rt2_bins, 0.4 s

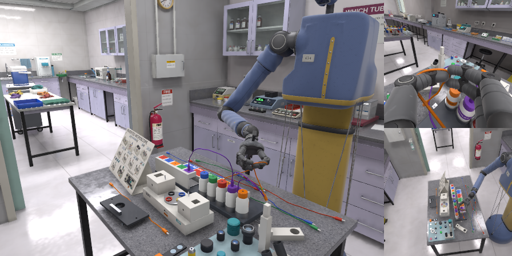R 747 -28 235, 81 52 -28, 55 -83 5, 0, tips 0 -10 159, 15 8 160, -15 6 160. Base. Camera 1671 472 690, -71 -65 -27, -67 74 -1

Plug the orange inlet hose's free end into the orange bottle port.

0 111 140 132 115 148 196 255 128 128 128 128 128 128 128 128 128 128 128 128
